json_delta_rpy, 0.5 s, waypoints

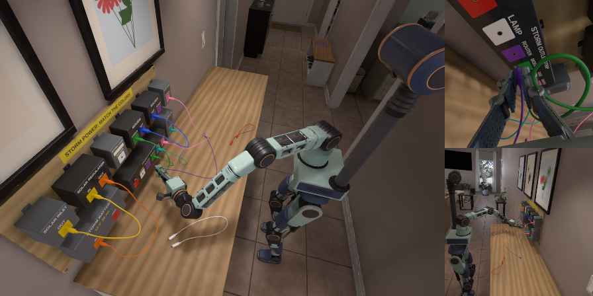R 729 262 164, 79 -60 -10, 0 -16 99, 10. Base. Camera 336 829 992, 13 -69 -71, -97 -25 7

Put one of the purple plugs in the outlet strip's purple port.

{"arm": {"position": {"x": 22.8, "y": -0.4, "z": -2.0}, "grip": 0.00}, "base": {"forward": 0.0, "left": -0.3, "turn_left": 0.0}}
